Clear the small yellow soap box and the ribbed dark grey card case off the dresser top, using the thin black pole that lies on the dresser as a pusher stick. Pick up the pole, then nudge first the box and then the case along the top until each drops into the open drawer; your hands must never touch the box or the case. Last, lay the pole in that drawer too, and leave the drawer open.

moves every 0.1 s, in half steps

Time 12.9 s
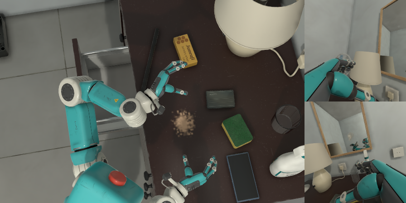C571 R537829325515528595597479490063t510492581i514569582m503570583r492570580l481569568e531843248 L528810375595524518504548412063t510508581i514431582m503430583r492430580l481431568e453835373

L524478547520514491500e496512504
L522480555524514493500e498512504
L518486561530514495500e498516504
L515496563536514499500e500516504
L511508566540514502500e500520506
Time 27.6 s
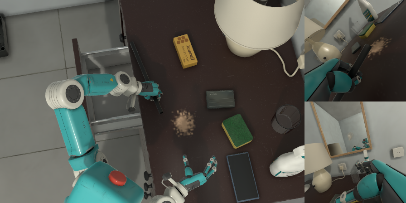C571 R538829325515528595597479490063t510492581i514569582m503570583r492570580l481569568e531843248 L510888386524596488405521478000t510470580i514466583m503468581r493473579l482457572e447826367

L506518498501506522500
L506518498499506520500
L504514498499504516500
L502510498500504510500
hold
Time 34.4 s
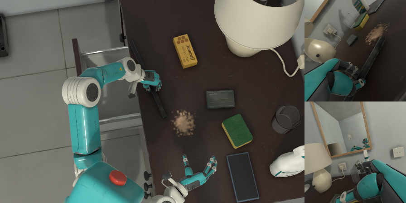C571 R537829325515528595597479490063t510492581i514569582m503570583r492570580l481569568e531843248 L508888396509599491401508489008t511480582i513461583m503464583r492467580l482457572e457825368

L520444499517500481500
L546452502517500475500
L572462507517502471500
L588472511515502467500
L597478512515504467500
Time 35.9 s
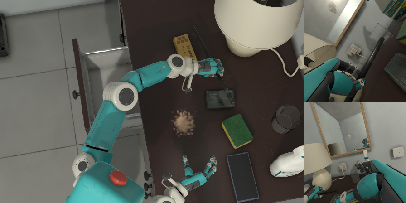C571 R537829325515528595597479490063t510492581i514569582m503570583r492570580l481569568e531843248 L560876403556582508418557497008t512480582i513461583m503464583r492467580l482457572e483844373

hold
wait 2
L496496494
hold
hold
L496498494
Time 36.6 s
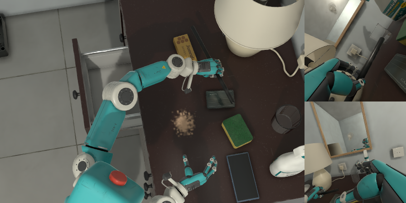C571 R537829325515528595597479490063t510492581i514569582m503570583r492570580l481569568e531843248 L560876403556582508418557497008t512480582i513461583m503464583r492467580l482457572e482844373

hold
L496498496
R498508498e502516502 L496508496e512508498
R500524498e506532504 L496524496e514520495
R500536498e506544506 L498534496e510534500
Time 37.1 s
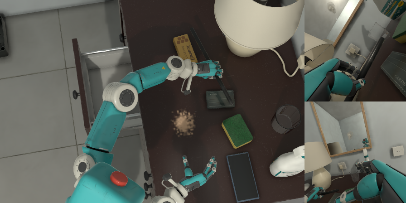C571 R538832325515528595597479490063t510492581i514569582m503570583r492570580l481569568e531846248 L560880403556582508418556497008t512480582i513461583m503464583r492467580l482457572e483846373

R498534498e506540506 L498530496e508534502
R496520496e504526504 L496518496e508520500
R496506496
L496496494
hold
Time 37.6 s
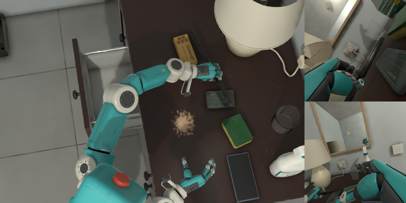C571 R537836325515528595597479490063t510492581i514569582m503570583r492570580l481569568e532852249 L560883403556582508418557497008t512480582i513461583m503464583r492467580l482457572e483850373

hold
L500500496496502498500
L504504498494502494500
L508508498492500492500
L506512496488500492500
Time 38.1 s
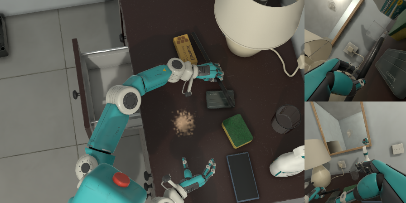C571 R538836325515528595597479490063t510492581i514569582m503570583r492570580l481569568e532852249 L561885403559580503420559494008t512480582i513461583m503464583r492467580l482457572e485852373

L500514496488502492500
L492514496492502494500
L482508497494502500500
L474502495
L466498493498504504500
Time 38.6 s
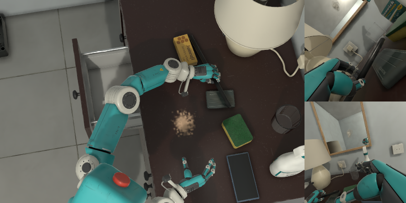C571 R538836325515528595597479490063t510492581i514569582m503570583r492570580l481569568e532852249 L558888403561579496421560492008t511480582i513461583m503464583r492467580l482457572e483855373

L460496492498504506500
L456496490498504508500
L454496490498504506500
L452496490498504506500
L447496488498504506500
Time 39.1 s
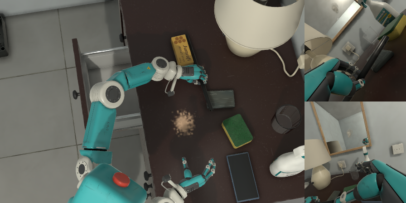C571 R538836325515528595597479490063t510492581i514569582m503570583r492570580l481569568e532852249 L547888401556583492417555494008t511480582i514461582m503463583r492465581l482457572e472852376

L445496486498504506500
L445496482498504504500
L447496480498502504500
L445496480498500504500
R498498496 L445496480498498504500
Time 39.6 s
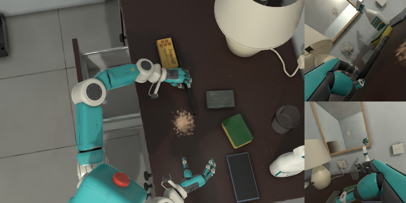C571 R538836325515528595597479490063t510492581i514569582m503570583r492570580l481569568e532852249 L533887397552585490415552495008t510480582i514461582m503463583r492465581l482457572e459849376

L445498480498496506500
L445500478498494506500
L447500476498492504500
L449498476498490504500
L451498478498490506500
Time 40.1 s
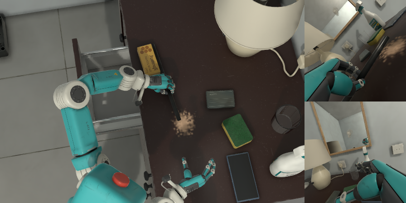C571 R537836325515528595597479490063t510492581i514569582m503570583r492570580l481569568e532852249 L520887392549587492413548488008t510480582i514461582m503463583r492465581l482457572e448842371

L453498478498488506500
L457500478498486504500
L459500478498486502500
L461498480498486502500
L467498483498486504500
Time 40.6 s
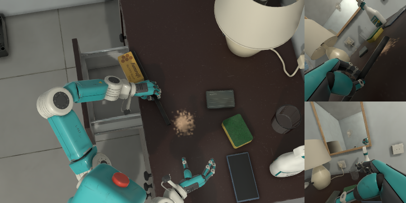C571 R537836325515528595597479490063t510492581i514569582m503570583r492570580l481569568e532852249 L509887387547588496414545476008t511480582i514461582m503463583r492466580l482457572e437839365

L475498487498490504500
L486498493500494502500
L494498496
hold
hold
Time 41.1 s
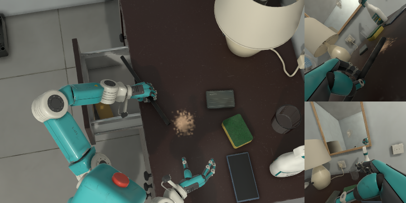C571 R538836325515528595597479490063t510492581i514569582m503570583r492570580l481569568e532852249 L507887386546589498414544473008t511480582i513461583m503464583r492466580l482457572e434838362

hold
hold
L500500500
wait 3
L500488494506504504500
L504478492512510508500
